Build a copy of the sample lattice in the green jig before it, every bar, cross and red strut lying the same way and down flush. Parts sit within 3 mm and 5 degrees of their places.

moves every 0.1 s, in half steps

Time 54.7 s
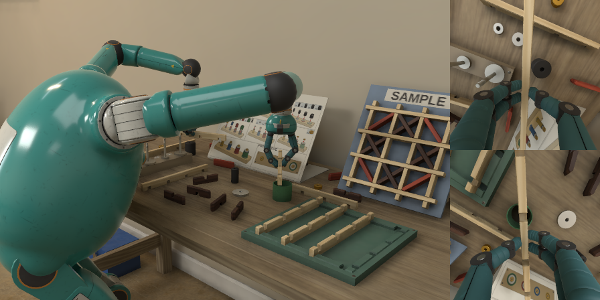C515 R542603589500600499401500512006t500488645i512510646m488510646e529539519 L471604683500600500543500590006t500512644i512489646m488490646e395533697

B513468458
B513466455
B514465453
B514465453
B514466454
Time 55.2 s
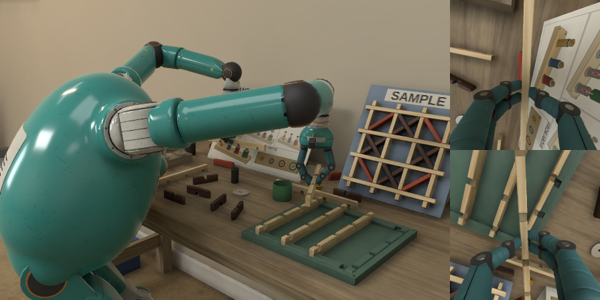C515 R561603551500600500404500529006t500488645i512510646m488510646e536539484 L508604655500600500558500581006t500512644i512489646m488490646e435533683

B513469457
B511472462
R497498501 B509476468
B508481475
B506487483
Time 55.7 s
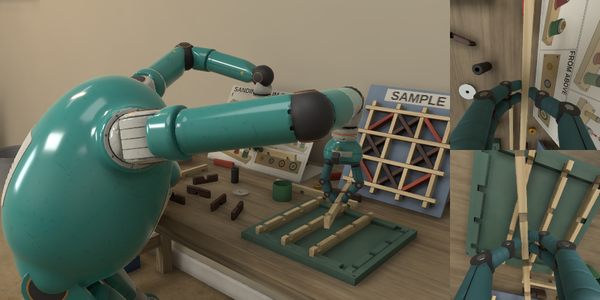C515 R570603521500600500409500541006t500488645i512510646m488510646e537539457 L530603632500600500568500573006t500512644i512489646m488490646e464533668

B503494491
hold
hold
hold
hold
